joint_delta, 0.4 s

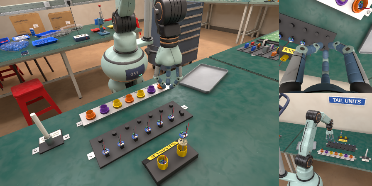R joints 12 22 99 1 49 -89, 474 -103 120, 1 -2 -100, 23 97 -2, 16, tips 0 -16 147, 14 8 147, -14 8 147. Torso joints 227. Base. Camera 853 -441 439, -72 40 -57, 54 84 -9

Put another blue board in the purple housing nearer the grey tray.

R530608288513605460501t500501500i500500500m500500500 B500500500
